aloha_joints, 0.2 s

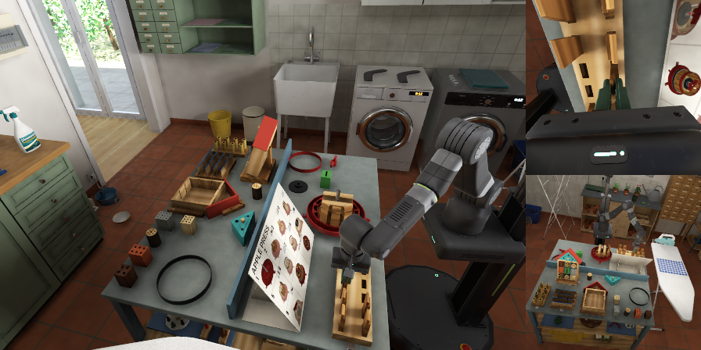R joints -41 51 67 0 62 -41, 555 346 121, 0 0 -100, 99 -14 0, 7. Torso joints 467. Base. Camera 720 960 979, 12 -80 -59, -99 -12 -4
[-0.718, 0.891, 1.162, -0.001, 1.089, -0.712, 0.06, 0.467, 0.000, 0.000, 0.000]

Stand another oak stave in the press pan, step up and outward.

[-0.717, 0.871, 1.150, -0.001, 1.121, -0.714, 0.00, 0.467, 0.000, 0.000, 0.000]
